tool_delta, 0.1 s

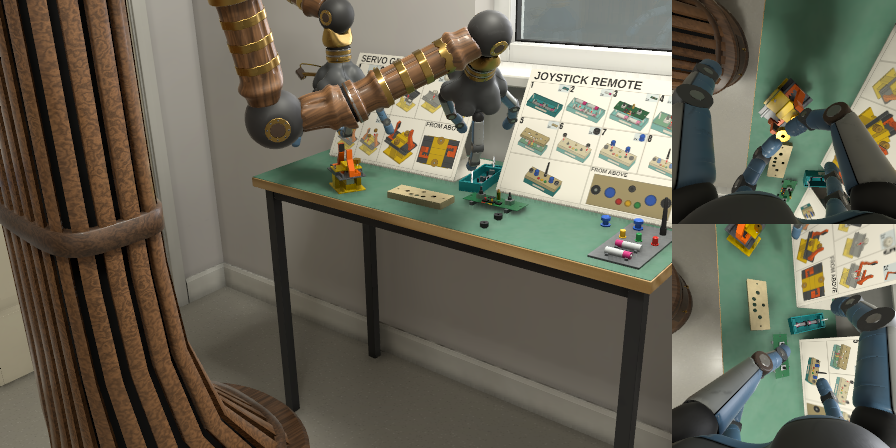R 246 430 1595, -6 77 64, 100 0 9, 75, tips 0 0 179, 95 1 179, 0 95 179, -94 0 179. L -12 494 1815, 0 100 1, -26 -1 97, 14, tips 0 16 162, 116 0 177, 0 -17 162, -118 0 176. Base. Camera 629, -2 37 93, 100 6 0

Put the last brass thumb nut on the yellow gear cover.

R500500500500500500499t500500500i500500500m500499501r500500500 L523500518500502485486t500495497i500500500m500506496r500500500 B500500500
